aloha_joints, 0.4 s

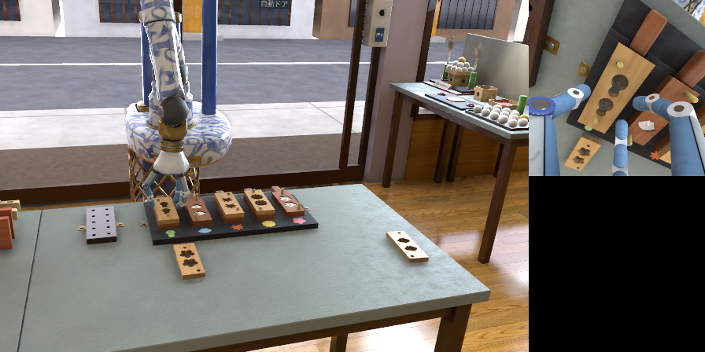R joints 20 34 15 124 -29 23 -71, 434 -59 62, 2 -5 -100, 0 100 -5, 56, tips 0 -48 147, 21 20 143, -22 21 143. Torso joints 576. Base. Camera 1715 -233 664, -88 30 -37, 30 95 5
[0.350, 0.597, 0.260, 2.172, -0.507, 0.408, -1.239, 0.39, 0.000, -0.048, 0.147, 0.021, 0.020, 0.143, -0.022, 0.021, 0.143, 0.576, 0.000, 0.000, 0.000]

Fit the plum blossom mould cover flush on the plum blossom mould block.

[0.353, 0.675, 0.330, 1.916, -0.446, 0.606, -1.294, 0.59, 0.000, -0.052, 0.147, 0.042, 0.025, 0.146, -0.042, 0.025, 0.146, 0.576, 0.000, 0.000, 0.000]
